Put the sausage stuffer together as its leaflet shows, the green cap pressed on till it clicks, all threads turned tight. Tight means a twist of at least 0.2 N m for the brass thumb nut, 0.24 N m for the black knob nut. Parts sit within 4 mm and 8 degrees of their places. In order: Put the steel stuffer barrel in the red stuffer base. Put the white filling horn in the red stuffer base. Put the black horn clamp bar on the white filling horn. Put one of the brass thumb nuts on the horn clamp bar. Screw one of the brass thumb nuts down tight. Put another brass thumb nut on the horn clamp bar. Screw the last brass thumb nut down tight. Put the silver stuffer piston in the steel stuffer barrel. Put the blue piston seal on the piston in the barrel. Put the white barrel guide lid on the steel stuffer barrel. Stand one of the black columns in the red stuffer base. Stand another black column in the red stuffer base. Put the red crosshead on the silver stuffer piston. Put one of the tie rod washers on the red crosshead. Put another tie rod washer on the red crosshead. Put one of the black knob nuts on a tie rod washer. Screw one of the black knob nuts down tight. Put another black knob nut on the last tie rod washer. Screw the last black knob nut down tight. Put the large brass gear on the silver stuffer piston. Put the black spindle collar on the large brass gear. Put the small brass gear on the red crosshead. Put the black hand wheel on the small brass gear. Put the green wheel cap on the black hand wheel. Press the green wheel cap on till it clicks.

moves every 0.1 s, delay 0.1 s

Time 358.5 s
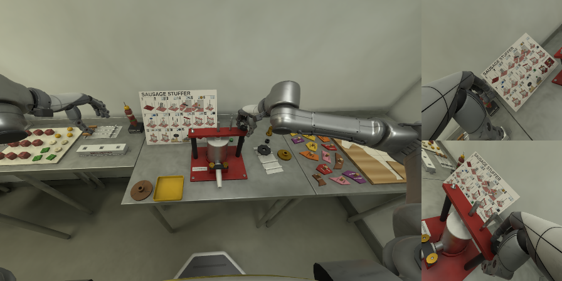C546 R537604366500600500450500587025t514525634i516584636m507547580r489544571e631563306 L399581352504598517479517404060t512487634i525411635m507411636r489410632e349525241 E497546

R508500500i500488498
R509499501i500487498
R511499502i499486498
R512500502i499484498
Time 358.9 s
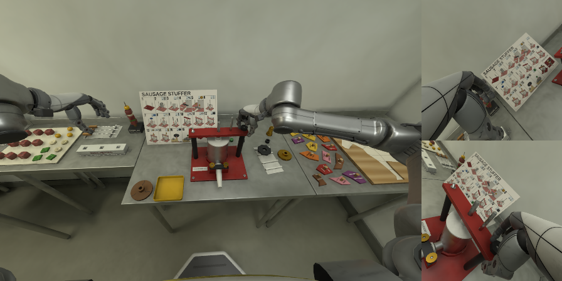C546 R538603367500600500449500586025t514524634i518584636m506547580r489544571e632562305 L400581352504598517479517404060t512487634i525411635m507411636r489410632e350525241 E497546

R511500502i499483497
Ri499482497
Ri498481496
Ri498480496
